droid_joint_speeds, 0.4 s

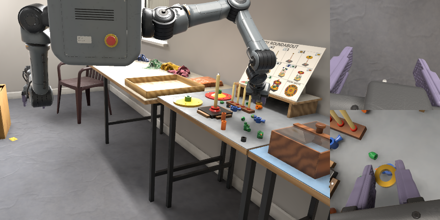R joints 130 65 94 108 82 -24 -58, 98 -715 920, 58 -39 -71, -54 -84 2, 31. L joints 7 4 23 93 4 -87 -28, 479 454 754, 21 11 -97, 1 -99 -11, 94. Torso joints 409. Base. Camera -1173 -177 1300, 94 -7 -32, -6 -100 4

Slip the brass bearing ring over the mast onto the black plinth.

[0.68, -0.49, -0.36, 0.46, -0.16, 0.71, -0.53, 1.00, 0.00, 0.00, 0.00, 0.00, 0.00, 0.00, 0.00, 0.00, 0.000, 0.000, 0.000, 0.000]
